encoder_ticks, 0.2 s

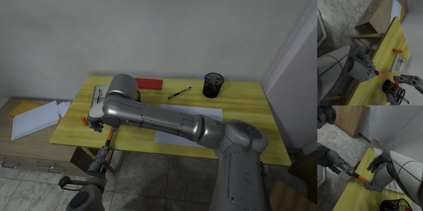R joints 54 30 -61 122 65 -69 1, 471 77 104, 0 0 -100, -2 100 0, 39, tips 14 23 134, 25 79 135, 7 79 135, -11 79 131. L joints -2 16 -70 119 -52 -97 -139, 413 85 34, 100 -6 -6, 2 -50 86, 4, tips 17 -38 134, 26 -58 135, 7 -59 136, -11 -46 60. Torso joints 652. Base. Camera 199 -199 627, 61 14 -78, 16 -99 -6
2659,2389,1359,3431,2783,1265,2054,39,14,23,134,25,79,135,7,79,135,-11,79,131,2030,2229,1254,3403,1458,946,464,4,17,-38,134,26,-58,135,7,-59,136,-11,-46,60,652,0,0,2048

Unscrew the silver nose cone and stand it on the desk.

2659,2389,1360,3431,2783,1265,2054,39,14,23,134,25,78,135,6,79,135,-11,80,131,2029,2231,1255,3403,1459,948,466,0,15,-55,128,24,-52,132,6,-47,129,-11,-45,61,652,0,0,2048
